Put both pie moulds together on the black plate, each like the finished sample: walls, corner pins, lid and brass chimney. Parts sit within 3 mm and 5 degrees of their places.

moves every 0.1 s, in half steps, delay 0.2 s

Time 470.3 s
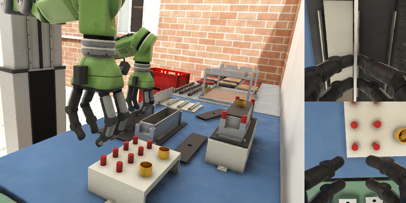C516 R474549354500600499588500452028t518478646i518522647m482522647r482477647e422482412 L491569453500600499587499450000t519506645i518493645m482494646r482507646e447514517

L498498504t500481489i500528482m500530482r500469481
Lt500492497i500512495m500512495r500487495
Lt500501500i500500501m500499500r500500501
L499498503t500501500i500499500r500501500
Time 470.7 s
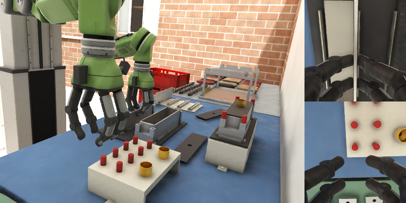C516 R474549355500600499588500452028t518478646i518522647m482522647r482477647e422482412 L490569453500600499587499451000t519506645i518493645m482494646r482507646e446514517

Lt500501499i500499499m500499499r500501499
L499496503t500502499i500498499m500499499r500501499
L499474503t500505499i500495499m500494499r500505499
L500452504t500509500i500491500m500489500r500510499
L505444520t500507501i500493501m500491500r500509500
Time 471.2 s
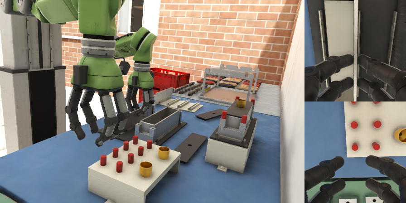C516 R474549355500600499588500452028t518478646i518522647m482522647r482477647e422482412 L490569453500600499587499451003t519509646i518490646m482491646r482510647e447514517

L511448544r500505500
L524460574i500498501
L534474600
L539486614501498502500t500501500
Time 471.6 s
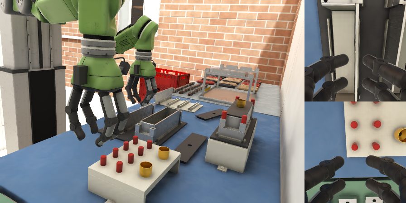C516 R474549354500600500588500452028t518478646i518522647m482522647r482477647e422482412 L492558458501600499587499451019t518518646i518483646m482482646r482518646e446511520

L543494616
L543496616
L541496617
L541496617
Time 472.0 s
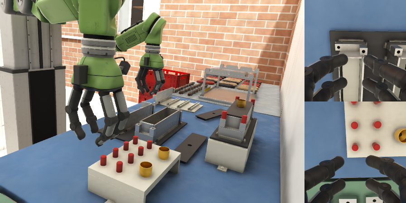C516 R474549355500600499588500452028t518478646i518522647m482522647r482477647e422482412 L500554480500600498587499451021t518518646i518482647m482481646r482518646e444512531

L539498618
L537496617
Re502500499 L536496620e504492523
L534498621e507494521
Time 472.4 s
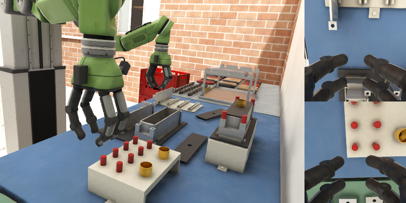C516 R474549355500600499588500452028t518478646i518522647m482522647r482477647e422482412 L509553505500600498587499451021t518519646i518482647m482481646r482518646e443513539

L530502618502498499500e513502518
L523512609e509508520
Re502498499 L518522596e510514517
L510534563
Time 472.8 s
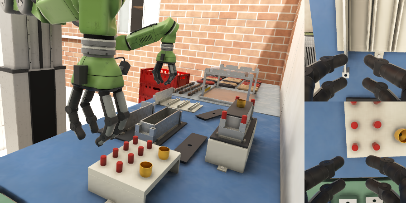C516 R474549355500600499588500452028t518478646i518522647m482522647r482477647e422483412 L517553531500600498588499452021t518519646i518482647m482481646r482518646e444513544

L504538528
L500524509
L499508503
hold
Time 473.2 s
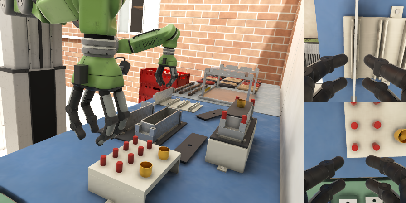C516 R474549355500600499588500452028t518478646i518522647m482522647r482477647e422483412 L520558544500600498588499452021t518519646i518482647m482481646r482518646e445516547

hold
hold
hold
L497500499
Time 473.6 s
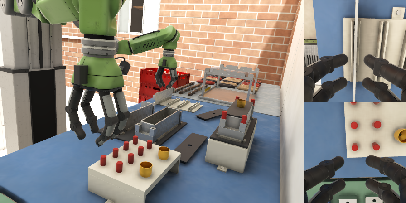C516 R474549355500600499588500452028t518478646i518522647m482522647r482477647e422483412 L520561545500600499588499452021t518519646i518482647m482481646r482518646e445517547

hold
hold
hold
L497518502502500499500
L498536504
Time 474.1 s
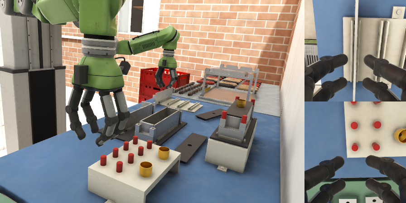C516 R474549355500600499588500452028t518478646i518522647m482522647r482477647e422483412 L520561544500600499588499452021t518519646i518482647m482481646r482518646e445517546

L499536503
L501528502
L498516501
hold
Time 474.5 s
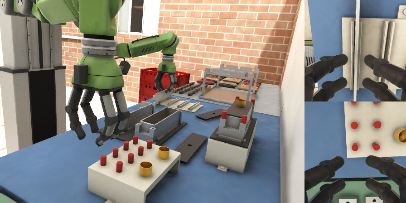C516 R474549355500600499588500452028t518478646i518522647m482522647r482477647e422483412 L520567545500600500588500452021t518519646i518482647m482481646r482518646e444519546

hold
hold
Lt500498500i500503500m500502500r500498500
L498500501t500496500i500505500m500504500r500496500
Li500505500
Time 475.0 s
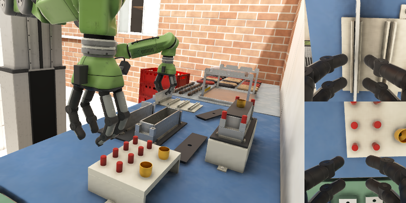C516 R474549355500600499588500452028t518478646i518522647m482522647r482477647e422483412 L520569545501600500588499452021t518519646i518482647m482481646r482518646e443520546

Lt500496501i500505500m500504501r500496501
Lt500496501i500505500m500504501r500496501
Lt500495500i500505500m500504500r500495500
Lt500494500i500505500m500506500r500494500
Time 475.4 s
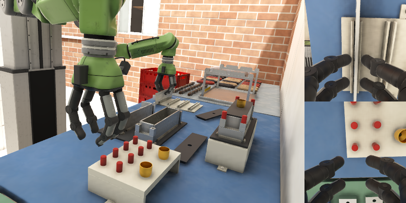C516 R474549355500600499588500452028t518478646i518522647m482522647r482477647e422483412 L520569545501600500588499452010t519514647i518488647m482485647r482514647e443520546

Lt500494500i500505500m500506500r500494500
Lt500497500i500505500m500505500r500494500
Li500502499r500498499
Lt500489494i500516491m500515492r500485492
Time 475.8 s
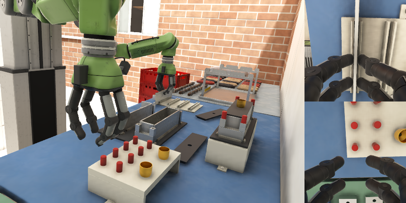C516 R474549355500600499588500452028t518478646i518522647m482522647r482477647e422483412 L520569545501600500588499452001t519508648i518491648m482491647r482509647e443520546

Lt500479488i500529482m500528483r500472483
Lt500473483i500537474m500536475r500463475
Lr500464475
Lr500465476
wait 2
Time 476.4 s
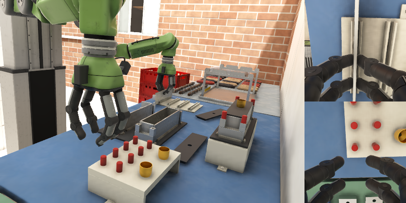C516 R474549355500600499588500452028t518478646i518522647m482522647r482477647e422483412 L520569545500600500588500452000t519506646i518493646m482493646r482506646e443520546

hold
hold
L498496501
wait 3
L498474501
L499452498
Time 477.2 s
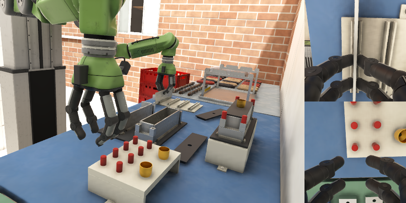C516 R474549355500600499588500452028t518478646i518522647m482522647r482477647e422483412 L520569545501600500588499452000t519506646i518493646m482493646r482506646e443520546

L501444477
L500450452
L495460422
L489468400
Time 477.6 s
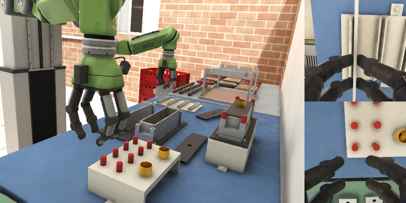C516 R474549355500600499588500452028t518478646i518522647m482522647r482477647e422483412 L520561543501600500588499452000t519506646i518493646m482493646r482506646e444517546

L477476391
L464482392
L452484396
L444484401
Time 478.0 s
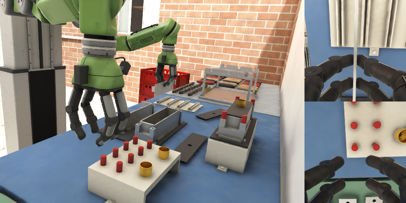C516 R474549355500600499588500452028t518478646i518522647m482522647r482477647e422483412 L517553519501600501588500452000t519506646i518493646m482493646r482506646e445512542

L439484404
L433486407
L430486409
L428486410498502504500
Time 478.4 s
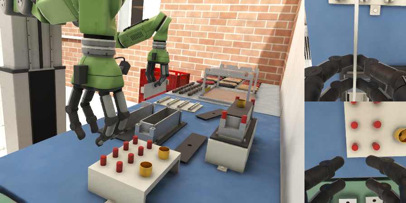C516 R474549355500600499588500452028t518478646i518522647m482522647r482477647e422483412 L504550497501600501588499452000t519506646i518493646m482493646r482506646e442509538

L428486410
L430488409498500501500
L435494410
L443506415
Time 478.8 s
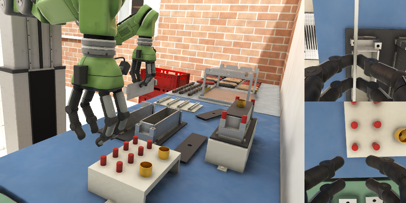C516 R474549355500600499588500452028t518478646i518522647m482522647r482477647e422483412 L489547477500600501587500451000t519506646i518493646m482493646r482506646e439506533

L460524438
L479542466
L490550487
L497548499
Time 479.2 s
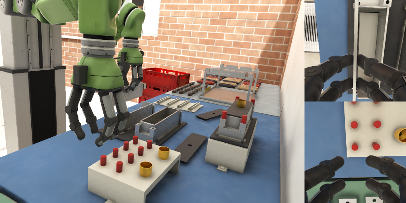C516 R474549354500600499588500452028t518478646i518522647m482522647r482477647e422483412 L479550462501600501588500452000t519506646i518493646m482493646r482506646e439504526

L500528504
hold
hold
hold
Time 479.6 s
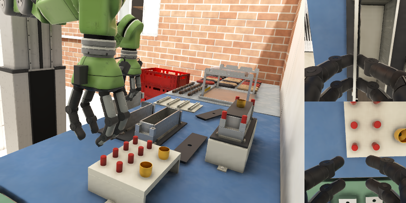C516 R474549355500600499588500452028t518478646i518522647m482522647r482477647e422483412 L478559460500600500587500452000t519506646i518493646m482493646r482506646e439509526

hold
hold
L500500504
hold
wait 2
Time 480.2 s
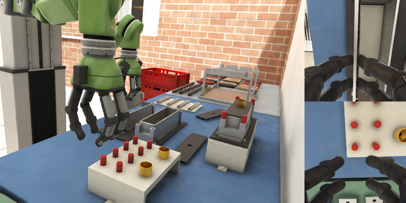C516 R474549355500600499588500452028t518478646i518522647m482522647r482477647e422483412 L478559460500600500587500452000t519506646i518493646m482493646r482506646e439509526

L503500501t500475485
L507502501
L505504502
L501506502
L499510503
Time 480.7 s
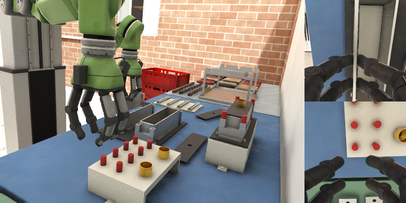C516 R474549355500600499588500452028t518478646i518522647m482522647r482477647e422483412 L479560460500600500587500452000t519506646i518493646m482493646r482506646e439509526

L499512503
L499508503
hold
hold
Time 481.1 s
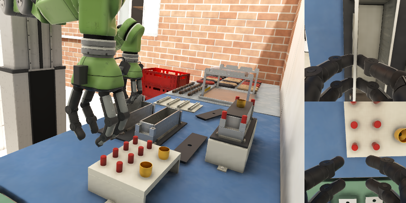C516 R474549355500600499588500452028t518478646i518522647m482522647r482477647e422483412 L479562460500600500587500452000t519506646i518493646m482493646r482506646e439510526

hold
L499500503
L499506503
L499508503
L499508503
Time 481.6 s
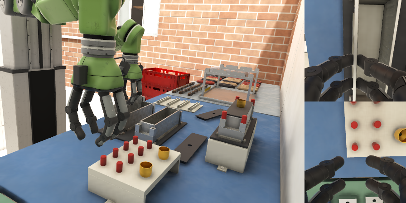C516 R474549355500600499588500452028t518478646i518522647m482522647r482477647e422483412 L479563460500600500587500452000t519506646i518493646m482493646r482506646e439510526

L499510503
L499510503
L499508503
L499508503
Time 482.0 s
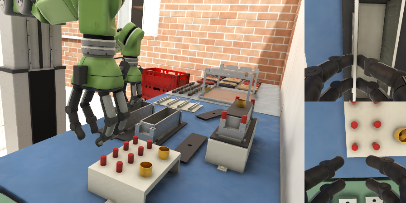C516 R474549355500600499588500452028t518478646i518522647m482522647r482477647e422483412 L479566460500600500588500452000t519506646i518493646m482493646r482506646e439511526

L499510503
L499510503
L499508503
L499506503
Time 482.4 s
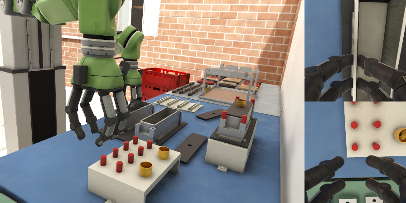C516 R474549355500600499588500452028t518478646i518522647m482522647r482477647e422483412 L479568460500600500587500452000t519506646i518493646m482493646r482506646e439512526

hold
hold
Lt500487494i500521490m500519490r500481490
L499500503t500499500i500501500m500501500r500499500
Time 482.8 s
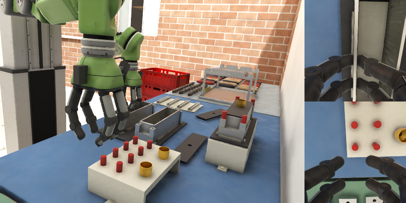C516 R474549355500600499588500452028t518478646i518522647m482522647r482477647e422483412 L479569460500600500588500452000t519506646i518493646m482493646r482506646e439512526

Lt500501500i500499500m500499500r500501500
Lt500501500i500499500m500499500r500501500
Lt500502499i500499499m500499499r500501499
L498500504t500502499i500498499m500498499r500502499
L499490503t500509500i500491500m500491500r500509500
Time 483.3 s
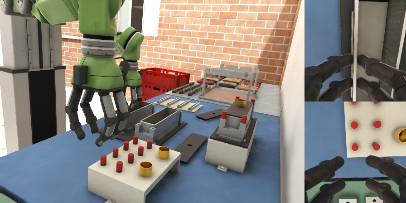C516 R474549355500600499588500452028t518478646i518522647m482522647r482477647e422483412 L479569460500600500587500452002t519508647i518491647m482491647r482509647e439512526

L499478503t500509500i500491500r500511500
L499466503r500508500
L499462503t500502500i500497500r500503500
L499474503
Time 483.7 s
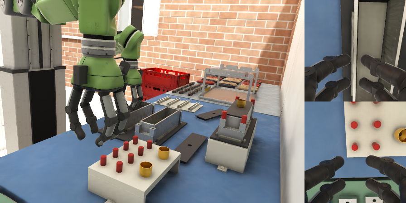C516 R474549355500600499588500452028t518478646i518522647m482522647r482477647e422483412 L479567460500600500587500452016t519516646i518484646m482484646r482515646e439512526

hold
hold
hold
R502506503500486500500 L508482507500492500500t500506500i500494500m500494500r500506500
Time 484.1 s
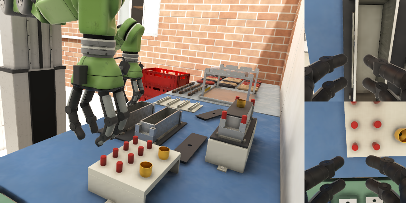C516 R474549355500600499588500452028t518478646i518522647m482522647r482477647e422483412 L479562460500600500587500452021t519518646i518481646m482482647r482519646e439510525

R505516504500472500500 L521466513500480500500t500512500i500488500m500488500r500512500
R506526503500460500500 L546464524500458500500t500516500i500484500m500484500r500516500
R508532502500452500500 L571472536500436500500t500518500i500482500m500482500r500518500
R506528503500458500500 L591478543500422500500t500515500i500485500m500485500r500515500
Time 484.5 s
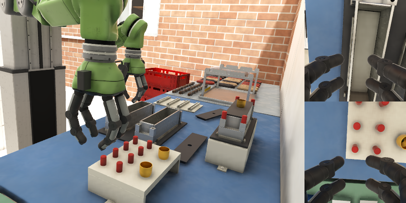C516 R475552355500600500594500465028t518478646i518522647m482522647r482477647e422483412 L483557461500600500592500462037t519527646i518474647m482474647r482526646e440508525

R505522504500470500500 L601486548500412500500t500509500i500490500m500490500
R502512503499484498500 L602488550500410500500r500505500
L602490550501410497500
L602490550501408497500
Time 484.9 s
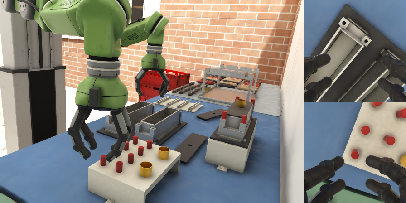C516 R476558355500600500600500492028t518478646i518522647m482522647r482477647e424486411 L503554470499600500598501522070t519543646i518457647m482458647r482542646e448503525

L600490551501410497500
L602490550501410497500
L603490548499408498500
L603492548501410497500
